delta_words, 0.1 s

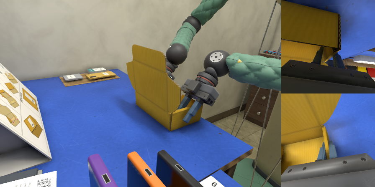R 36 307 697, -57 74 -35, -52 0 85, 8. L 144 300 514, -54 75 -37, 51 -6 -86, 31. Base. Camera 1145, 1 40 92, 100 -3 0

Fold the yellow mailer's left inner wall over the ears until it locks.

R right 1 away 1 tipaway 0 close 8 L right 7 up 36 away 3 tipaway 2 tipleft 2 close 1 B500500500
